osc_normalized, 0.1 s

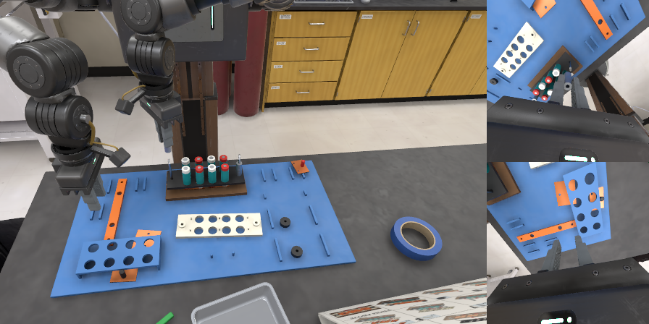R 552 -203 151, 0 0 -100, 100 -10 0, 28. L 414 -62 185, 1 0 -100, -86 -51 -1, 14. Base. Camera 1005 12 662, -71 14 -69, 15 99 5

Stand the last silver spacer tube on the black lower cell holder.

[0.000, 0.000, 0.000, 0.000, 0.000, 0.000, 0.49, -0.004, -0.001, -0.039, 0.000, 0.000, 0.000, 1.00, 0.000, 0.000, 0.000]
